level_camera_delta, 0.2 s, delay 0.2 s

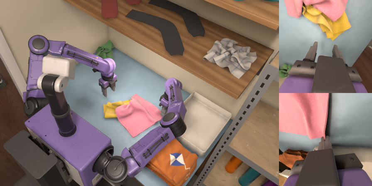R 189 1152 819, -17 97 -20, 62 26 74, 3. L -136 1073 913, 0 100 2, -70 1 -71, 52. Base. Camera 1189, 3 76 65, 100 -4 0

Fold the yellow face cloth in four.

R500500500500500500499 L512504484506464497493 B500500500
